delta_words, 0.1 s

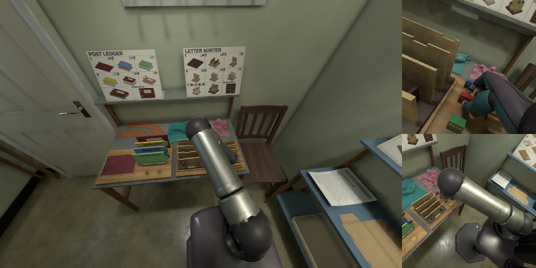R 73 816 563, -36 90 23, -10 -29 95, 6, tips 15 31 124, 16 62 126, 6 44 74, -10 40 66, -21 39 59. Base. Camera 868, 0 75 67, 100 0 0

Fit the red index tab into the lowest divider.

R right 0 close 6t500504500i501494500m500500500r500500500l500500500
